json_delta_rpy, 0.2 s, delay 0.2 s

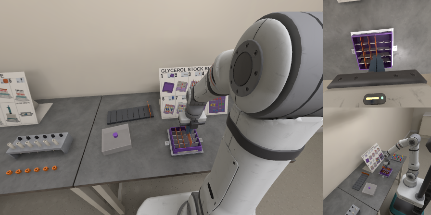R 402 -42 894, 4 0 -100, -1 -100 0, 0. Base. Camera 6 140 1439, 73 -9 -68, -12 -99 0

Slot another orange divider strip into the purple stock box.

{"arm": {"position": {"x": -0.9, "y": -0.2, "z": -3.9}}}
